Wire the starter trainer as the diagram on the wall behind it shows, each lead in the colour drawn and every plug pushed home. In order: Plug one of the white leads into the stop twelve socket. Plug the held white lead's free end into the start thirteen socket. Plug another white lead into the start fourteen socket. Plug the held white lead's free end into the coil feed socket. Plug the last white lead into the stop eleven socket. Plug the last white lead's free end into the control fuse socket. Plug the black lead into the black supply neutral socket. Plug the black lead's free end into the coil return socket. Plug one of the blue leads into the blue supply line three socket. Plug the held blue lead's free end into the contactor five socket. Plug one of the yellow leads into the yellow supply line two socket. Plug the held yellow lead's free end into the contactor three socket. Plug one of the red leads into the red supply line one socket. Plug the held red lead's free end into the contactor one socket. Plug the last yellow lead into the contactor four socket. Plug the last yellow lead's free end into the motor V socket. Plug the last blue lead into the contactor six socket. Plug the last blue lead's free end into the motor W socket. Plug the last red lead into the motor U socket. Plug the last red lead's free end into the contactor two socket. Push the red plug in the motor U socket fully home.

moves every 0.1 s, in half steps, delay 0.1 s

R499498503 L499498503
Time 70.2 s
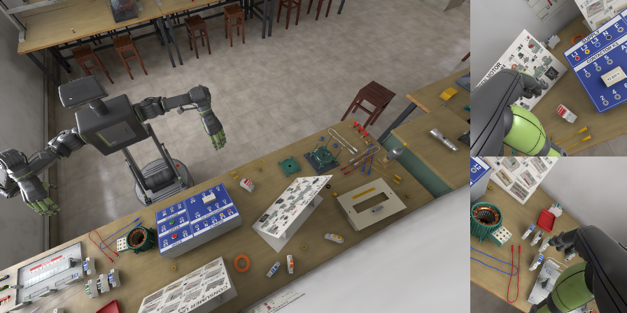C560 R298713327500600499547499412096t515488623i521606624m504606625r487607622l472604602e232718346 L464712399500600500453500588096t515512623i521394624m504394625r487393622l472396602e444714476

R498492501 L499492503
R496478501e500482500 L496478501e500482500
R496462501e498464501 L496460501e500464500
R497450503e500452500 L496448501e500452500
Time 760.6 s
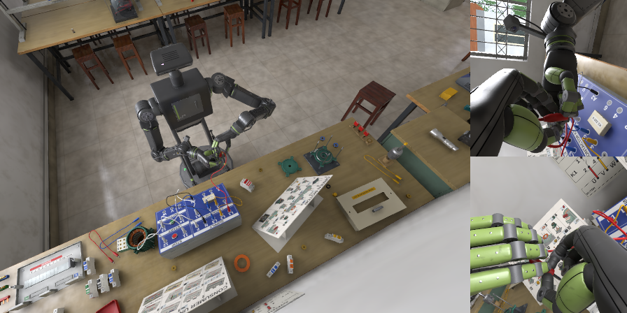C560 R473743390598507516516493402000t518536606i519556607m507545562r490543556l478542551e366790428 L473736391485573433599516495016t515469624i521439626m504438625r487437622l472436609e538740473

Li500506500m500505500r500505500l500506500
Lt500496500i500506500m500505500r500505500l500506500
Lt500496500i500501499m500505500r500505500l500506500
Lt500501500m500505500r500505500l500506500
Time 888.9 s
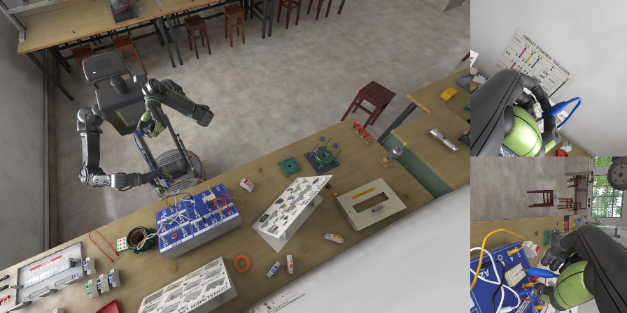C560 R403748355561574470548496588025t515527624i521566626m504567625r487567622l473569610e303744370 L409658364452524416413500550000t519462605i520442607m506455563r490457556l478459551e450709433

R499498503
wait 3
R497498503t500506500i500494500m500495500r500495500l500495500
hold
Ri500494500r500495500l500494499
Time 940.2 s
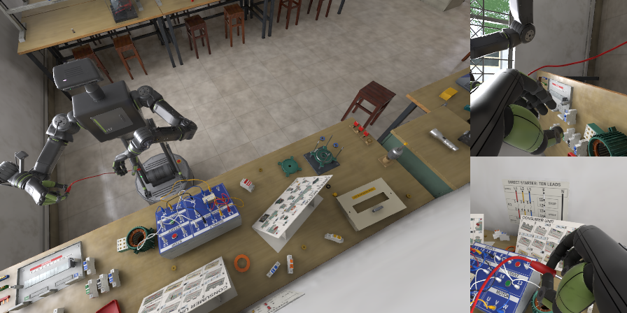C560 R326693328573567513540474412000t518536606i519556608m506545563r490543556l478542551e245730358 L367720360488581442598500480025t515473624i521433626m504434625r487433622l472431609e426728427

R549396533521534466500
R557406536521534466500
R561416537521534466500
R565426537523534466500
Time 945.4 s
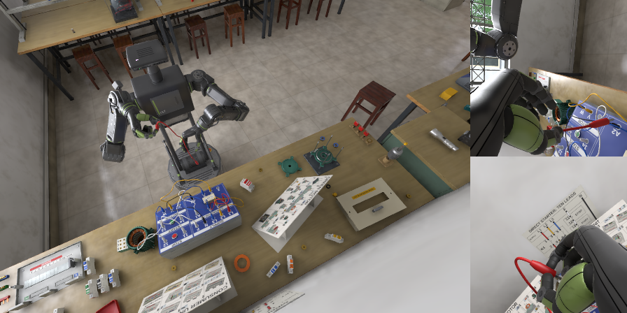C560 R423657370595524482482500402000t518536606i519556608m506545563r490543556l478542551e347710383 L438720389488581443598500480025t515473624i521433626m504434625r487433622l472431609e498728456

hold
hold
hold
hold
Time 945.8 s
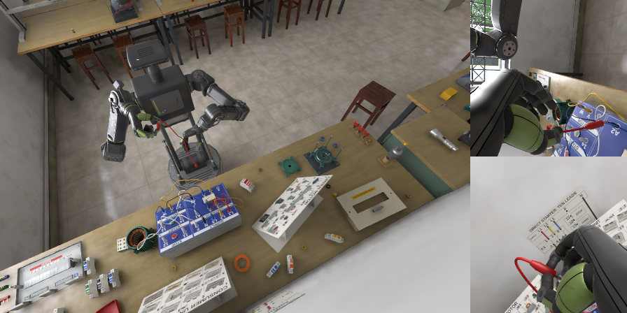C560 R424657370595524482482500402000t518536606i519556608m506545563r490543556l478542551e347710383 L439720390488581442598500480025t515473624i521433626m504434625r487433622l472431609e498728456

hold
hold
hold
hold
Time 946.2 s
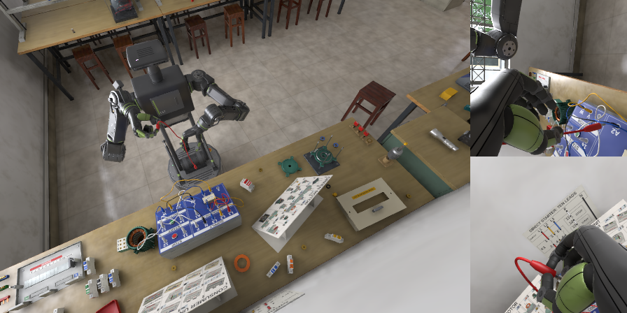C560 R424657370595524482482500402000t518536606i519556608m506545563r490543556l478542551e347710383 L438720390488581442598500480025t515473624i521433626m504434625r487433622l472431609e498728456

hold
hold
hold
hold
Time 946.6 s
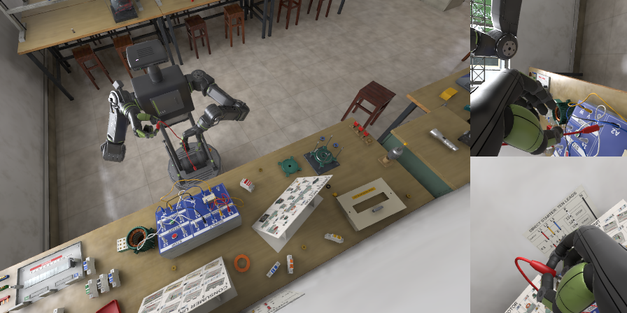C560 R424657370595524482482500402000t518536606i519556608m506545563r490543556l478542551e347710383 L438720390488581442598500480025t515473624i521433626m504434625r487433622l472431609e498728456

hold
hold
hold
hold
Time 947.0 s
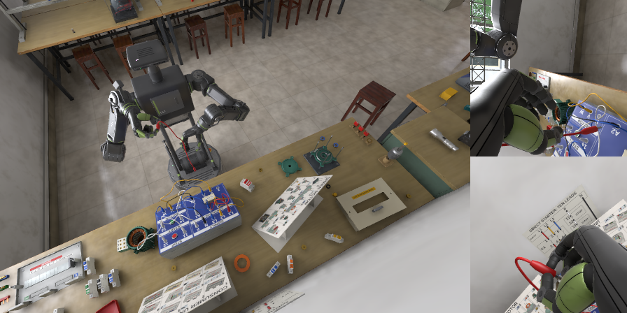C560 R424657370595524482482500402000t518536606i519556608m506545563r490543556l478542551e347710383 L438720390488581442598500480025t515473624i521433626m504434625r487433622l472431609e498728456

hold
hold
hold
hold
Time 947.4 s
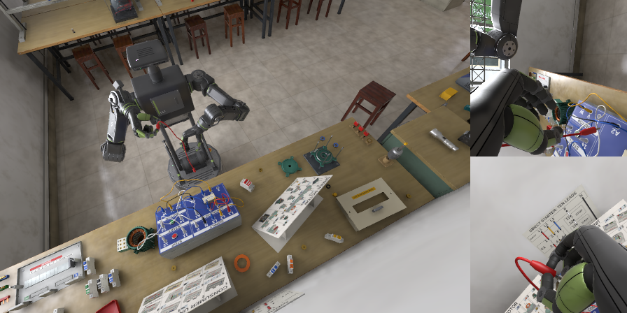C560 R424657370595524482482500402000t518536606i519556608m506545563r490543556l478542551e347710383 L438720390488581442598500480025t515473624i521433626m504434625r487433622l472431609e498728456

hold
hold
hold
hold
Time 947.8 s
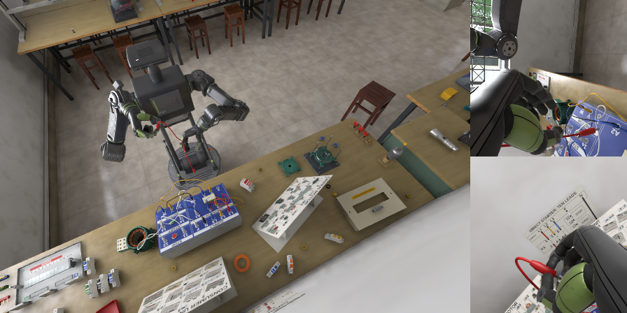C560 R424657370595524482482500402000t518536606i519556608m506545563r490543556l478542551e347710383 L438720390488581442598500480025t515473624i521433626m504434625r487433622l472431609e498728456

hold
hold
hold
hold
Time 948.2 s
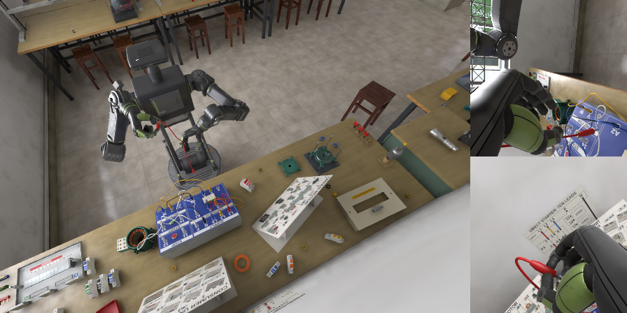C560 R424657370595524482482500402000t518536606i519556608m506545563r490543556l478542551e347710383 L438720390488581442598500480025t515473624i521433626m504434625r487433622l472431609e498728456

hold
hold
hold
L501534485496500501500
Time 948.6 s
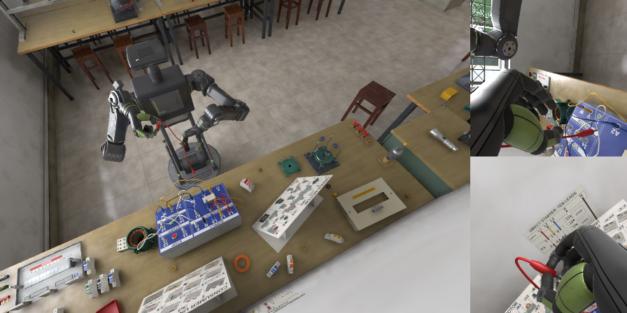C560 R424657370595524482482500402000t518536606i519556608m506545563r490543556l478542551e347710383 L438720390488581442598500480025t515473624i521433626m504434625r487433622l472431609e498728456

L501572468493500503500
L500586460491500504500
L498574460491498504500
L496558461493498503500
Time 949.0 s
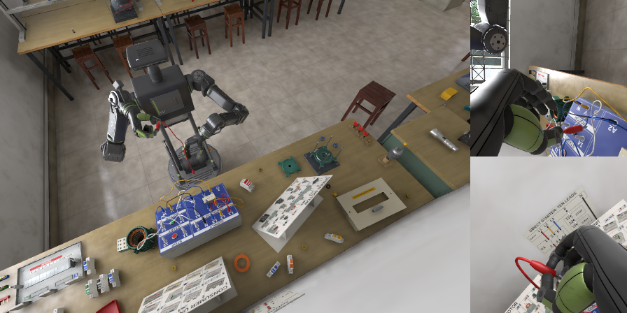C560 R424657370595524482482500402000t518536606i519556608m506545563r490543556l478542551e347710383 L439734382486578439598501480025t515473624i521433626m504434625r487433622l472431609e496738458

L495542464494500502500
L493526464
L492516467
L495506481
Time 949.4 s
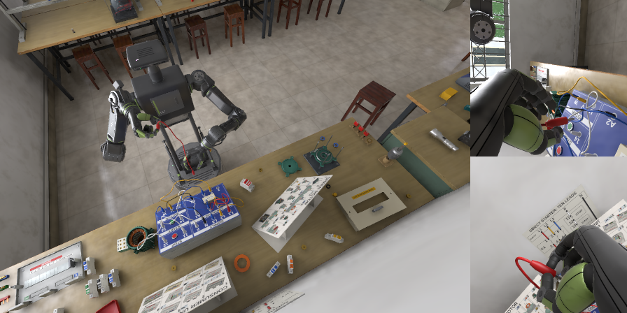C560 R424657370595524482482500402000t518536606i519556608m506545563r490543556l478542551e347710383 L438743374485576437598502480025t515473624i521433626m504434625r487433622l472431609e492741456

L498500494
hold
hold
Rt500509496i502489492
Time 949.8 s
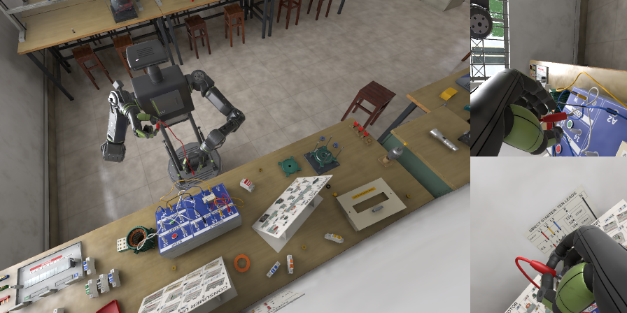C560 R424657370595524482482500402000t518536606i519556608m506545563r490543556l478542551e347710383 L437744372485576436598502480025t515473624i521433626m504434625r487433622l472431609e491741455

hold
hold
hold
hold
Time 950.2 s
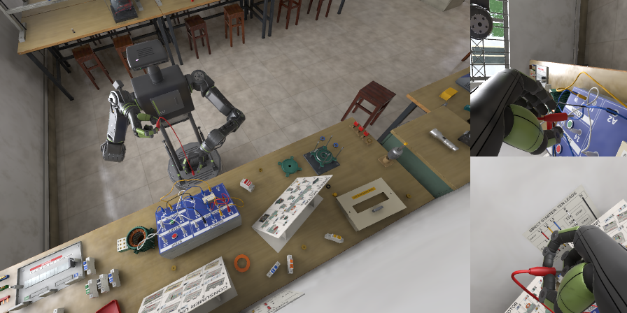C560 R424657370595524482482500402000t515536606i524554606m506545563r490543556l478542551e347710383 L437744372485576436598502480025t515473624i521433626m504434625r487433622l472431609e491741455

hold
Rt504509496i496491494
hold
hold
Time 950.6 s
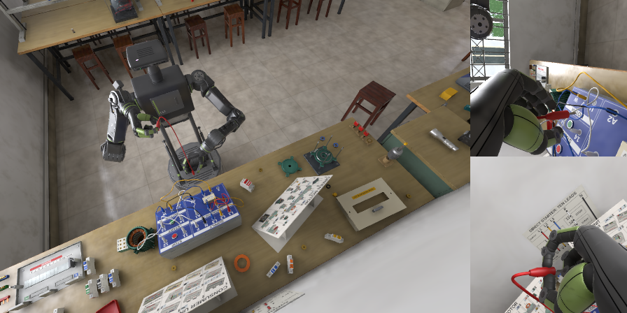C560 R424657370595524482482500402000t515536606i526554606m506545563r490543556l478542551e347710383 L437744372485576436598502480025t515473624i521433626m504434625r487433622l472431609e491741455

Rt505510496i495491494
hold
hold
hold
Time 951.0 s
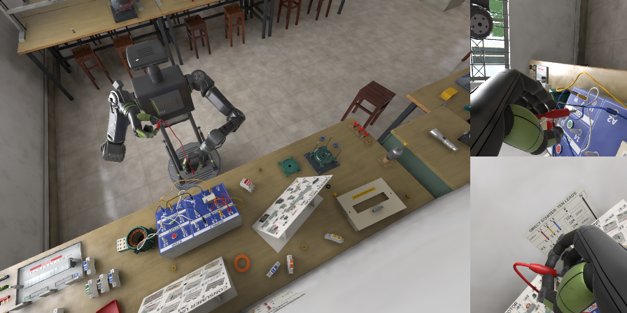C560 R424657370595524482482500402000t518535607i519555607m506545563r490543556l478542551e347710383 L437744372485576436598502480025t515473624i521433626m504434625r487433622l472431609e491741455

Rt504510494i502490494
hold
hold
hold
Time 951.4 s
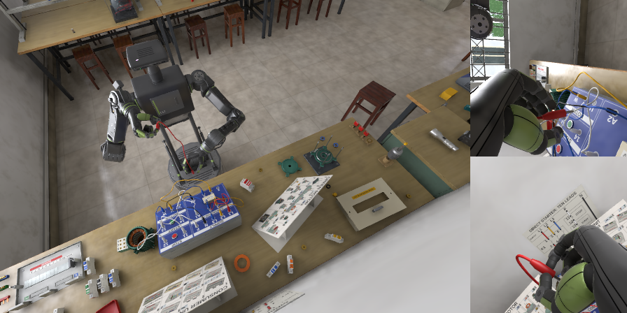C560 R424657370595524482482500402000t520535607i520555607m506545563r490543556l478542551e347710383 L437744372485576436598502480025t515473624i521433626m504434625r487433622l472431609e491741455

Rt500511495
hold
hold
hold
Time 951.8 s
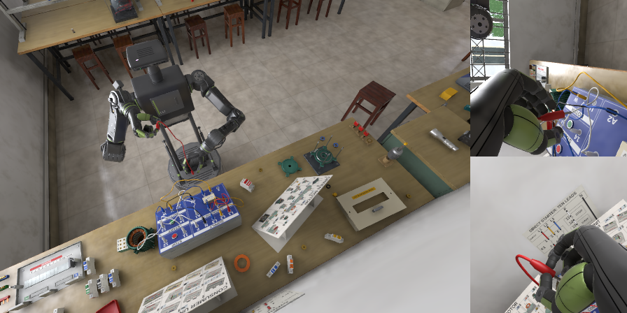C560 R424657370595524482482500402000t519535607i520555607m506545563r490543556l478542551e347710383 L437744372485576436598502480025t515473624i521433626m504434625r487433622l472431609e491741455

L494500500
L490502497
L490502497
hold
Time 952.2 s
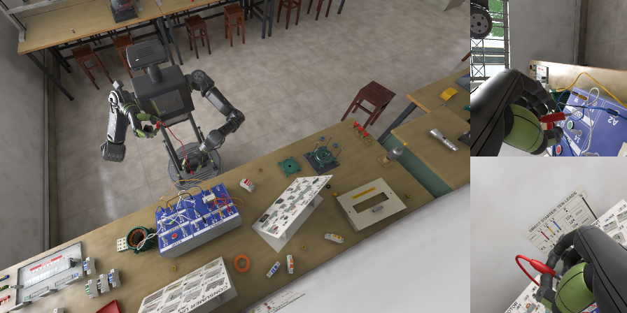C560 R424657370595524482482500402000t519535607i520555607m506545563r490543556l478542551e347710383 L436744371485576436598502480025t515473624i521433626m504434625r487433622l472431609e491742454

hold
hold
hold
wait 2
L497494497
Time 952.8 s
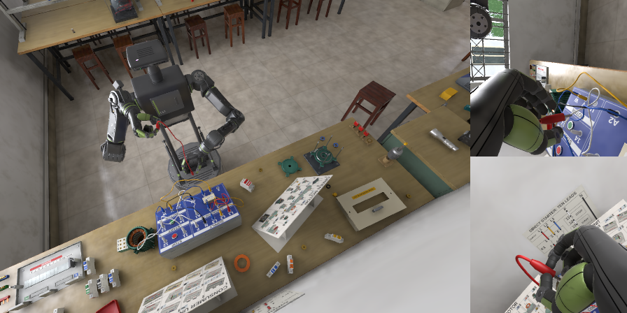C560 R424657370595524482482500402000t519535607i520555607m506545563r490543556l478542551e347710383 L436744371485576436598502480025t515473624i521433626m504434625r487433622l472431609e491742454

L495490493
L496492495
hold
hold
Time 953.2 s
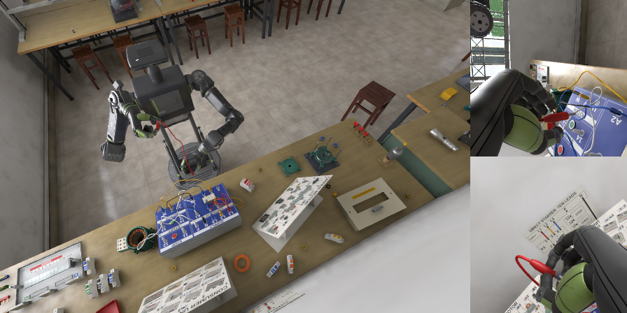C560 R424657370595524482482500402000t519535607i520555607m506545563r490543556l478542551e347710383 L435743370485576436598502480025t515473624i521433626m504434625r487433622l472431609e490741453

hold
hold
hold
hold
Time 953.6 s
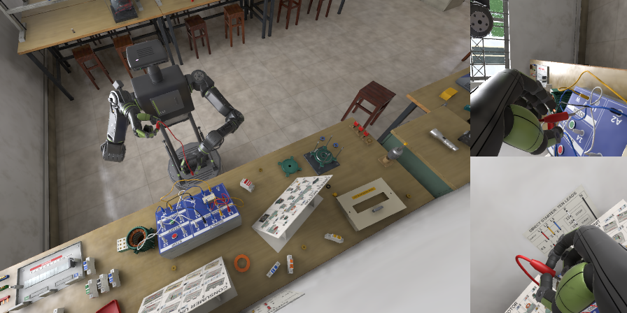C560 R424657370595524482482500402000t519535607i520555607m506545563r490543556l478542551e347710383 L435743370485576436598502480025t515473624i521433626m504434625r487433622l472431609e490741453

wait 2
L500498500
Lt500495500i500506500m500505500r500506500l500505500
hold
Lt500495500i500506500m500505500r500506500l500505500
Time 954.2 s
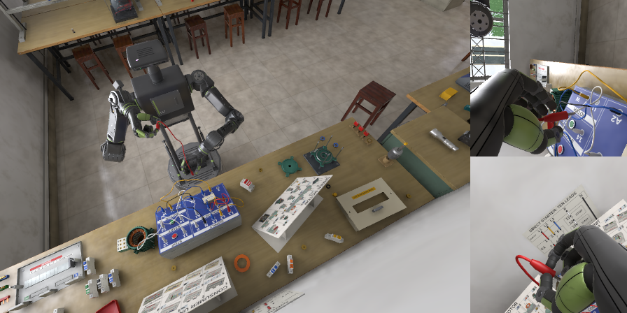C560 R424657370595524482482500402000t519535607i520555607m506545563r490543556l478542551e347710383 L435743370485576436598502480018t515470624i521438626m504437625r487437622l472434609e490741453

Lt500496500i500506500m500505500r500506500l500505500
Lt500496500i500506500m500505500r500506500l500505500
Lt500496500i500507500m500505500r500506499l500505500
Rt502511494i501491495 Lt499500500i500504500m500505500r500506499l501505500
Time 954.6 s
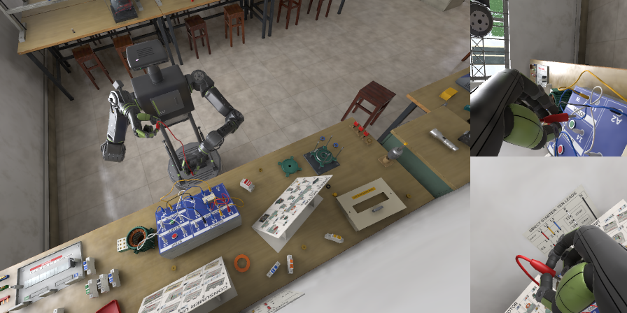C560 R424657370595524482482500402000t519535607i520555607m506545563r490543556l478542551e347710383 L435743370485576436598502480008t515466625i521443626m504443625r487444622l472440609e490741453

Lt500501500i500501499m500505500r500505500l501505500
Lt501498500i500502499m500503500r500504500l500506500
Lt502489497i499507498m500501499r500504500l500507500
Lt502481494i499512497m500502498
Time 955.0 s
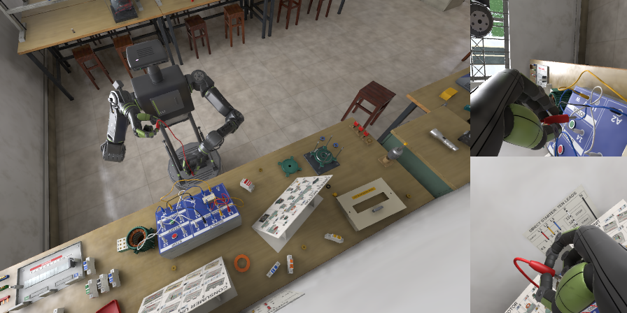C560 R424657370595524482482500402000t519535606i522556607m506545563r490543556l478542551e347710383 L435743370485576436598502480006t515466625i521444626m504447625r487450622l472447609e490741453

Lt503477491i499515494m501504497
Lt503478492i499516494r500502500
Lt503485495i498513495m500503499l500501500
hold
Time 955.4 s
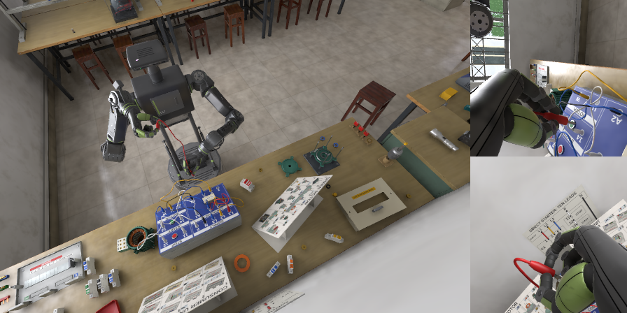C560 R424657370595524482482500402000t519535606i522556607m506545563r490543556l478542551e347710383 L435743370485576436598502480001t513462623i522444627m504447624r487452622l472450609e490741453

hold
Li499514495
hold
hold
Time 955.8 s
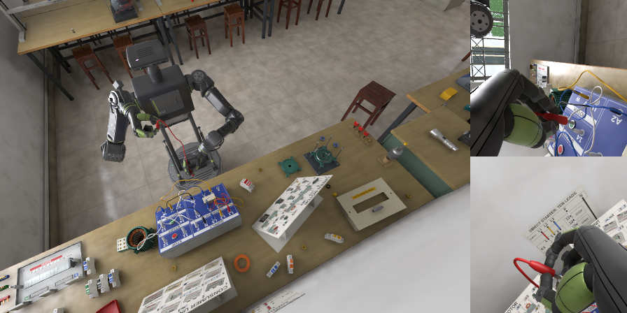C560 R424657370595524482482500402000t519535606i522556607m506545563r490543556l478542551e347710383 L435743370485576436598502480002t513462624i522444627m504448625r487453622l472451609e490741453

hold
R467538502499494503500
R434580501498488505500 L492500501498500501500
R418600497498486507500 L454514492493498505500
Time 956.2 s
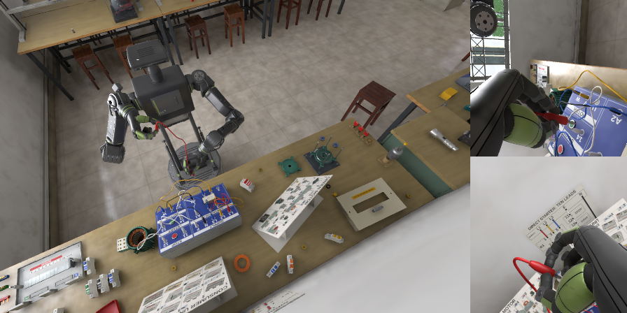C560 R418666370596526486486499401000t519535606i522556607m506545563r490543556l478542551e340718383 L435743370485575436598502480002t513462624i522444627m504448625r487453622l472451609e490741453

R418600497498484507500 L414530481491496510500
R420600498498484507500 L403542475487494511500t504485495i498515495
R425600500498484507500 L412548471487494511500
R430600501498484507500 L429554471489496511500t504482494i498516494m501504498
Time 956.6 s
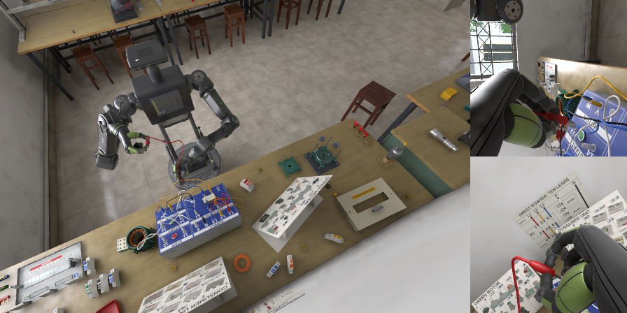C560 R400688369595530496497497400000t519535606i522556607m506545563r490543556l478542551e318740390 L416752364482569430598508483002t513462624i522444627m504448625r487453622l472451609e481750450

R432600500498484507500 L444560472490498508500t504480493i498517494
R434600501498484507500 L460562474491498505500t505479492i498518493m501505498
R436602501498486507500 L471560481493498505500
R437604498498486507500 L482554486t505482494i498517494
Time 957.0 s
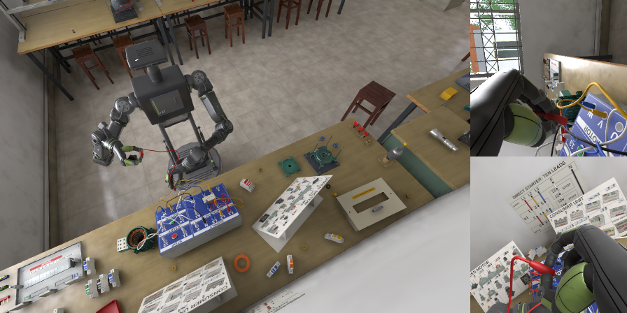C560 R385710370593535507509496400000t519535606i522556607m506545563r490543556l478542551e299758409 L406765357480564426598511484001t512462624i522444627m504448625r487453622l472451609e472757450

R439606497498484507500 L489548489t504485495i498515495m500504498
R441608497498484507500 L495542491498500501500e488510502
R442610499499484509500e491550585 L499538492
R444610498497484510500 L503532492
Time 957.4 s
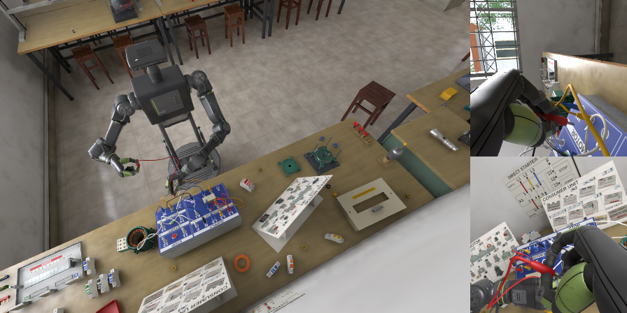C560 R372734369590540518521496402000t519535606i522556607m506545563r490543556l478542551e293770429 L405775355480563425598512484001t512463624i521445627m504448625r487453622l472451609e469760451

R445610497497484508500t503511494i499490494 L503526492
R448610498497484508500 L505522490
R451610499497484510500 L505518490500498500500
R452612499497484510500 L507516489
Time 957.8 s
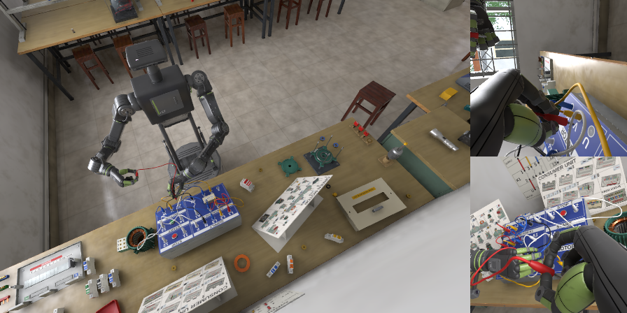C560 R360758369585545528533496406000t520535606i524555607m506545563r490543556l478542551e293776442 L405781352480563425598512484001t512463624i521445627m504448625r487453622l472451609e466761451

R452614499497482510500 L508514488
R454616498497482510500 L508514488
R461606498497484510500 L507512489
R477566500 L504506494
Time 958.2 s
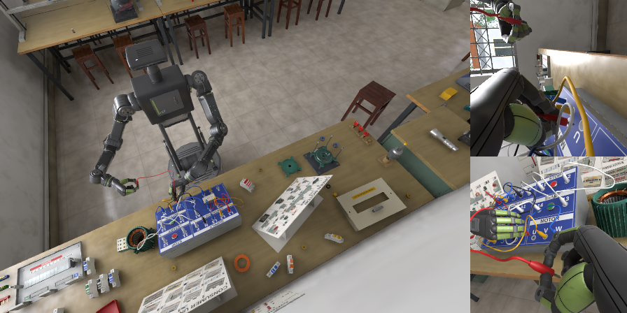C560 R350783369578550538545497411000t520535606i524555607m506545563r490543556l478542551e294777445 L407784349480563425598512484001t512463624i521445627m504448625r487453622l472451609e464761449

hold
hold
hold
hold
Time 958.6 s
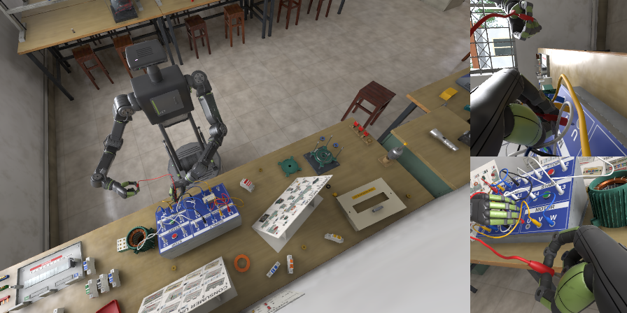C560 R349786369577551538546497411000t520535606i524555607m506545563r490543556l478542551e294777445 L407784349480563425598512484001t512463624i521445627m504448625r487453622l472451609e464761449

R501498502
hold
hold
R503496503
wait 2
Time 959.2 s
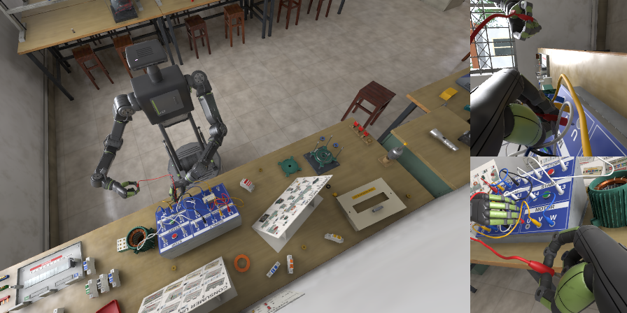C560 R349786369577551538546497411000t520535606i524555607m506545563r490543556l478542551e294777445 L407784349480563425598512484001t512463624i521445627m504448625r487453622l472451609e464761449

hold
L499500503503498497500
L496504501506496493500
L496504500506496493500
L498506501
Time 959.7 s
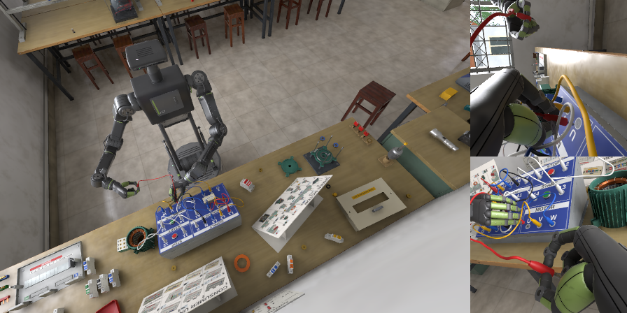C560 R349786369577551538546497411000t520535606i524555607m506545563r490543556l478542551e294777445 L406786349484566427599509487001t512463624i521445627m504448625r487453622l472451609e464760448

R501498502 L500506500502500499500
L503506501
hold
hold
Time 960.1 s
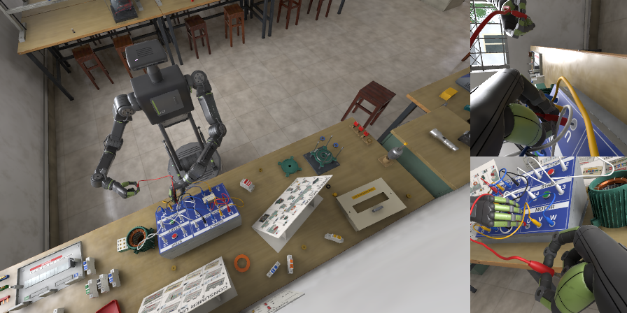C560 R349786369577551538546497411000t520535606i524555607m506545563r490543556l478542551e294777445 L406787348485567428599509487001t512463624i521445627m504448625r487453622l472451609e463760448

hold
hold
hold
hold
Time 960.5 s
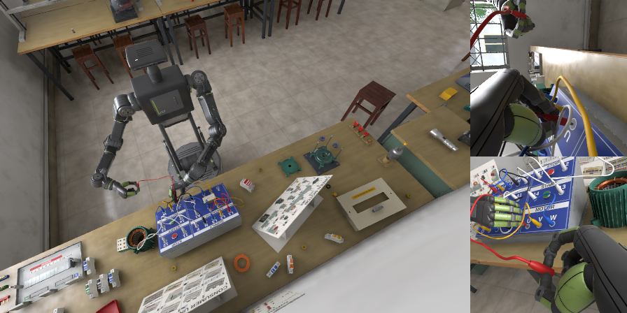C560 R349786369577551538546497411000t520535606i524555607m506545563r490543556l478542551e294777445 L406787348485567428599509487001t512463624i521445627m504448625r487453622l472451609e463760448

hold
L504502499
L507508495
L509514495
L511520494t505481493i499516494m500504498
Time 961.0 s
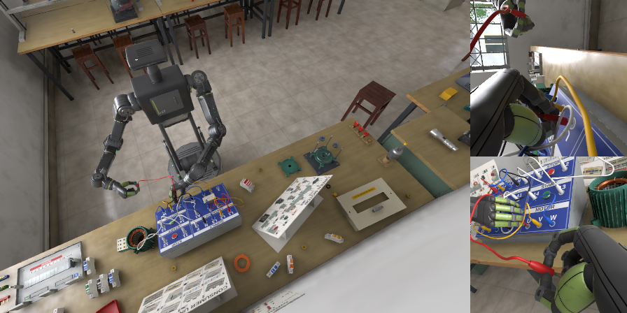C560 R349786369577551538546497411000t520535606i524555607m506545563r490543556l478542551e294777445 L407788348484567427599509487001t512463624i521445627m504448625r487453622l472451609e462760447

L511522494t505479492i499517494m501505498
L511520494t506477491i499518493
L511520494
L511518494m500506497
